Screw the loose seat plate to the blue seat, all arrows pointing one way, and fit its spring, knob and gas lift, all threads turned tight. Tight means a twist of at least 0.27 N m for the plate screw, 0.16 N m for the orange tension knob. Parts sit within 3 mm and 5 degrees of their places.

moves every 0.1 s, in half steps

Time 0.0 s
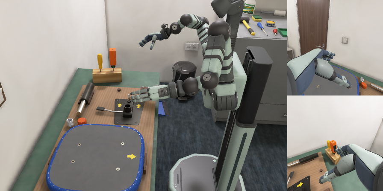C536 R503677621442561446436506577080t513490603i518589604m503590605r489590602e592659670 L498659476429546552567523571080t513510603i518411604m503411605r489410602e575607510

R502498497 L502500497
R502494497 L501494498
R501482498e500484500 L501484498e499484502
R503466499e500468500 L504468498e498466499
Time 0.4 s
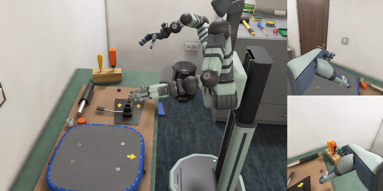C536 R503674621442561446436507577080t513490603i518589604m503590605r489590602e592657670 L498656476429547552567523571080t513510603i518411604m503411605r489410602e576606510

R504452498e500454500 L504454498e500456500
R502444497e498450499 L504444498e504458508
R502448497e498452499 L502448497e501458506
R501454498e498456499 L502454497e499458502
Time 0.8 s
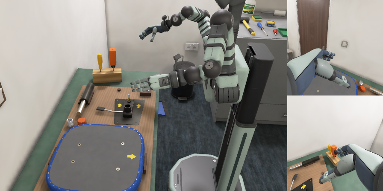C536 R503664621442561446436506577080t513490603i518589604m503590605r489590602e592647670 L498646476429547552567523571080t513510603i518411604m503411605r489410602e576597511

R501458498e500458500 L501460498e497458498
R501458498e500458500 L501460498e498458499
R504458498e500458500 L502458497e498458499
R504456498e500458500 L502456497e498458499
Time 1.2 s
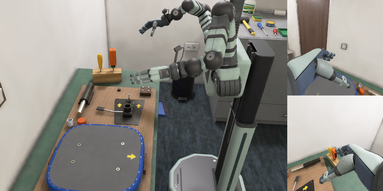C536 R503656621442561446436507577080t513490603i518589604m503590605r489590602e592638670 L498638476429547552567523571080t513510603i518411604m503411605r489410602e576588511

R504462498e499462502 L504464498e496456495
R501476498e499472502 L504478498e492464490
hold
hold
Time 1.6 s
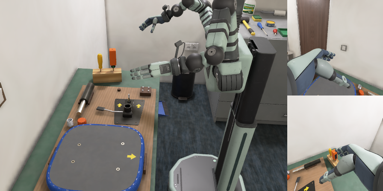C536 R503651621442561446436507577080t513490603i518589604m503590605r489590602e592633670 L498633476429546552567523571080t513510603i518411604m503411605r489410602e575581510

R502498497 L501500498
hold
hold
B500501502
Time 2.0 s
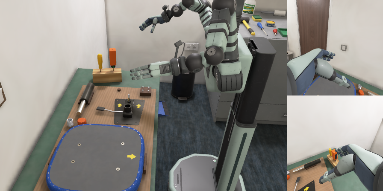C536 R503651621442561446436507577080t513490603i518589604m503590605r489590602e592633670 L498633476429546552567523571080t513510603i518411604m503411605r489410602e575582510

B502503510
B505507522
B508511535
B510515547
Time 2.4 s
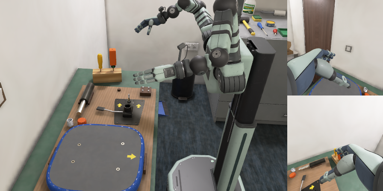C536 R496651610446561442431507572080t513490603i518589604m503590605r489590602e583632666 L501633465425547547561523575080t513510603i518411604m503411605r489410602e575582505

B512519557
B513522565
B514523572
B515524577
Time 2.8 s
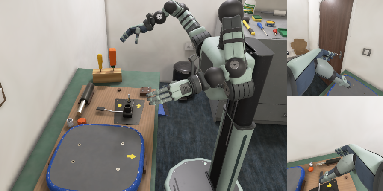C536 R481651582457561434420507559080t513490603i518589604m503590605r489590602e555632650 L510633439418547534548523585080t513510603i518411604m503411605r489410602e577581491

B516526579
B516527579
B515526578
B514524575
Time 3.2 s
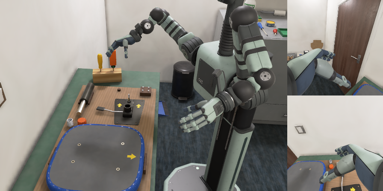C536 R468651540473561426408507539080t513490603i518589604m503590605r489590602e525633624 L530633408413547514527523593080t513510603i518411604m503411605r489410602e584581474

B513522569
B512519561
B511516551
B509513540
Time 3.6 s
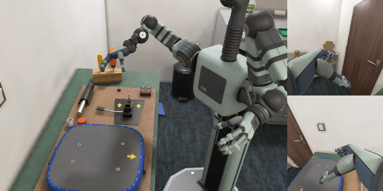C536 R467651503488561422402506520080t513490603i518589604m503590605r489590602e507633599 L553633386411546496508523597080t513510603i518411604m503411605r489410602e592581462

B506509529
B503505516
hold
hold
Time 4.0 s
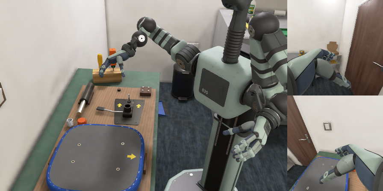C536 R467651495491562422402506516080t513490603i518589604m503590605r489590602e502633590 L558633382412546493504523597080t513510603i518411604m503411605r489410602e594581459

hold
hold
hold
hold
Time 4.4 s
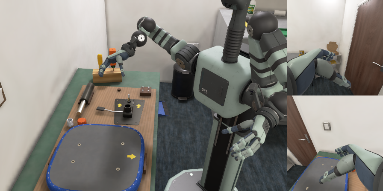C536 R467651496491561422402507516080t513490603i518589604m503590605r489590602e502633591 L558633382412547493504523597080t513510603i518411604m503411605r489410602e594582459

hold
hold
hold
hold
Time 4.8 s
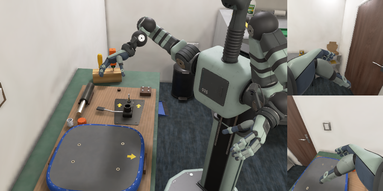C536 R467651496491561422402507516080t513490603i518589604m503590605r489590602e502633591 L558633383412546493504523597080t513510603i518411604m503411605r489410602e594582459

R501504503502492504500t500501500i500499500m500499500r500499500
R500510507506484506500t500504501i500496501m500495500r500495500
R497514515507478507500t500504501i500495501
R494518520508472510500t500506501i500495501m500495500r500495500
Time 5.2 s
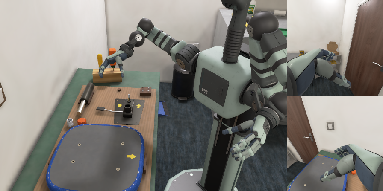C536 R466653497497564423400503507080t513493604i518585605m503586605r490586602e503639593 L558633382412547493504523597080t513510603i518411604m503411605r489410602e594582459

R494520520510468511500t500508502i500496501m500499500r500496500
R494522520511466512500t501527501i500486502m500493500
R494524520511464512500t500500499i500499500m500498500r500499500
R495524518511464512500t500515500i500492501m500494500
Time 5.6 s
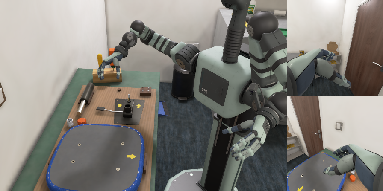C536 R464659502511570430402495479059t513507606i518577607m503581605r490582602e506651598 L558633383412546493504523597080t513510603i518411604m503411605r489410602e594582459

R495522518511464512500t499488498i500506498m500501500
R494522520511464512500t500490499
R495522518510464514500
R495522518510466514500
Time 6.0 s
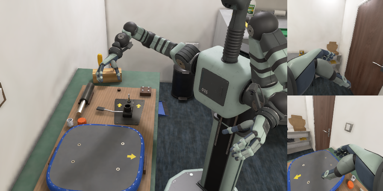C536 R463664507522577440412489454070t513498605i518581605m503581605r490582602e507656599 L558633383412547493504523597080t513510603i518411604m503411605r489410602e594582459

R497522519511466512500i500501500
R497520519513466513500
R497522519512464515500
R497522519510464514500
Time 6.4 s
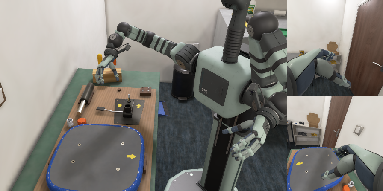C536 R462668511528583451425486435072t513497605i518582605m503581605r490582602e507655598 L558633383412546493504523597080t513510603i518411604m503411605r489410602e594582459

R497522519508464513500
R500522519508466513500
R501524520507466514500
R501522520506464516500
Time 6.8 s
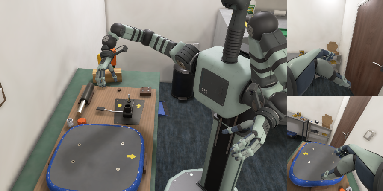C536 R461674516531588465449484416072t513497605i518582605m503581605r490582602e505652597 L558633383412547493504523597080t513510603i518411604m503411605r489410602e594582459

R503524521505464515500
R505524522505464515500
R506524520505464515500
R507524522503464514500
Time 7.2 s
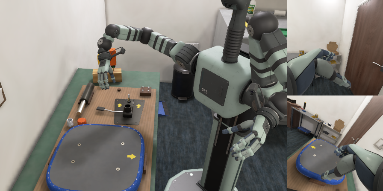C536 R461680521530592476475483405072t513497605i518582605m503581605r490582602e503649595 L558633383412546493504523597080t513510603i518411604m503411605r489410602e594582459

R507522522500466514500
R509522523499464516500
R511524524499464516500
R511524524497464515500
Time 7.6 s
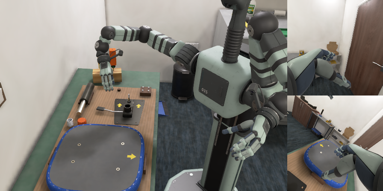C536 R463685526526595482502481402072t513497605i518582605m503581605r490582602e501646593 L558633383412546493504523597080t513510603i518411604m503411605r489410602e594582459

R511524524497464515500
R513524523496464514500
R513524523496464514500
R515524524494464513500e490474486
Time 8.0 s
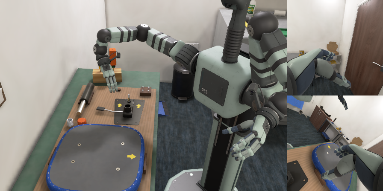C536 R464691531521596484529478407072t513497605i518582605m503581605r490582602e499643590 L558633383412546493504523597080t513510603i518411604m503411605r489410602e594582459

R515524524493464514500e493470486
R517522525491466513500e494468484
R517522525491466513500e493466481
R516520523491466513500e497454479
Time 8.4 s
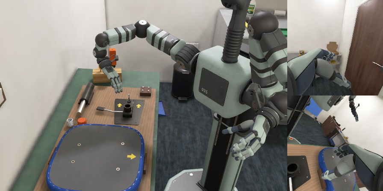C536 R467696537517597483553476419072t513497605i518582605m503581605r490582602e498636587 L558633383412546493504523597080t513510603i518411604m503411605r489410602e594581459

R516522523490466512500e503442478
R520522525491466511500e505438474
R522524529491466511500e503446473
R522524529488464511500
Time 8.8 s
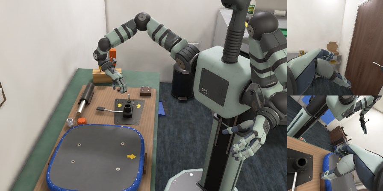C536 R470700541515597479571475434072t513497605i518582605m503581605r490582602e499624583 L558633382412547493504523597080t513510603i518411604m503411605r489410602e594582459

R519524529488464511500
R519524529488464511500
R518524527488464511500
R520522525488464511500
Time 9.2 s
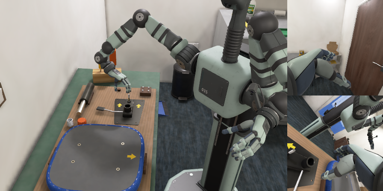C536 R474706547514595473589476460072t513497605i518582605m503581605r490582602e497618575 L558633383412546493504523597080t513510603i518411604m503411605r489410602e594582459

R520522525488466511500
R520522525488466511500
R518526527488464511500
R517530525488464511500
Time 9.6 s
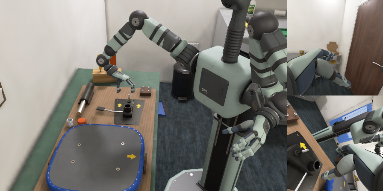C536 R477712553515594469597480486072t513497605i518582605m503581605r490582602e493616566 L558633383412546493504523597080t513510603i518411604m503411605r489410602e594582459

R515534522489468510500
R513538516492476509500
R508538510494486506500
R505534503
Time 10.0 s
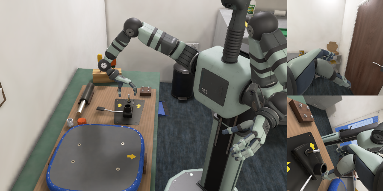C536 R479720556516592465599484501072t513497605i518582605m503581605r490582602e487622557 L558633382412547493504523597080t513510603i518411604m503411605r489410602e594582459

R504520501
R503506499
hold
hold
hold
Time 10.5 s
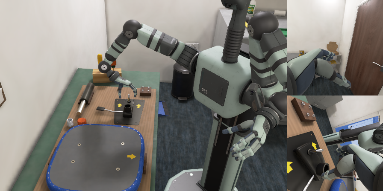C536 R479722556516592465599484501072t513497605i518582605m503581605r490582602e486625557 L558633383412546493504523597080t513510603i518411604m503411605r489410602e594581459

hold
hold
R506498499
hold
hold
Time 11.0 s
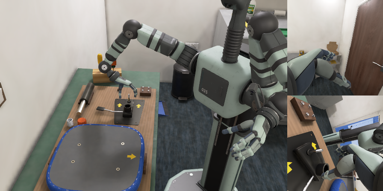C536 R480722556516592465599484501072t513497605i518582605m503581605r490582602e486625557 L558633383412547493504523597080t513510603i518411604m503411605r489410602e594581459

hold
R507510493502494501500e488516478
R513526487502492501500e480532461
R510548488500494500500e478550469
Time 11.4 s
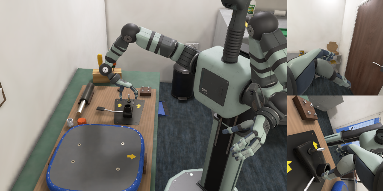C536 R481726554517593466599484505072t513497605i518582605m503581605r490582602e484628552 L558633383412546493504523597080t513510603i518411604m503411605r489410602e594582459

R506562494500496500500e478564486
R503564499e482570495
R502560501t500501500i500497500m500498500r500498500e487568498
R502548501t500504500i500496500m500496500r500496500e492556502
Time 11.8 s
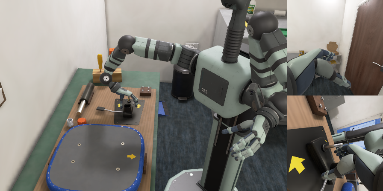C536 R481739554518593466598483506070t513498605i518580605m503580605r490581602e480641550 L558633383412547493504523597080t513510603i518411604m503411605r489410602e594581459

R503534499t500511501i500493501e494546498
R504516498t500499500i500498500m500499500r500499500e497524498
Rt500499500i500499500m500499500r500499500
Rt501514500i500492500m500495500
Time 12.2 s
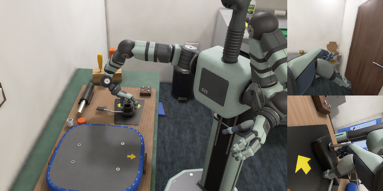C536 R481742554517593466599484506063t512501605i518576605m503577605r490578602e480647550 L558633382412546493504523597080t513510603i518411604m503411605r489410602e594581459

Rt502526498i500485500m500492500r500493500
Rt503537493i499480498m500489499
Rt504540489i499481497m500490498
Rt505541485i499473493m500487497r500498500
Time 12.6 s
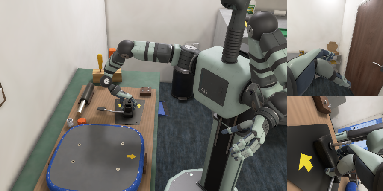C536 R481743554517593466599484505047t512511605i517570606m503571605r490572602e480647550 L558633383412547493504523597080t513510603i518411604m503411605r489410602e594582459

Rt505542484i500471493m500485497r500496500
Ri500470492m500484497r500492500
Rr500489499
Rt505543484r500494499
hold
R502494501
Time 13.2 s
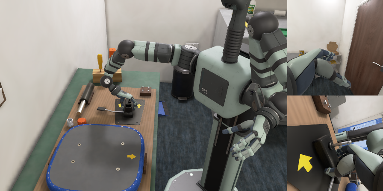C536 R481743554517593466599484506046t512510605i518569605m503569605r489569602e480647550 L558633383412546493504523597080t513510603i518411604m503411605r489410602e594582459

R502476501
R503452499
R506422499
R505404496500502500500
